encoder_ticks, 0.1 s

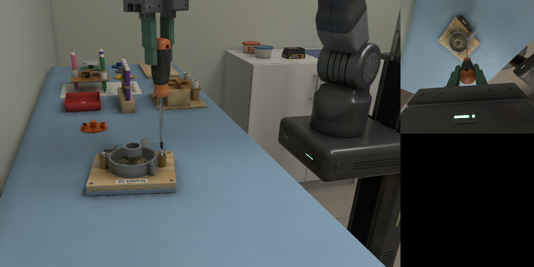R joints -25 33 65 1 82 -106, 579 173 1053, -1 1 -100, -76 -65 0, 31. Torso joints 409. Base. Camera 682 799 1172, -26 -89 -38, -96 27 3
1763,2425,2785,2055,2984,847,31,409,0,0,2048

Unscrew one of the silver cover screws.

1763,2422,2790,2054,2979,1166,21,409,0,0,2048
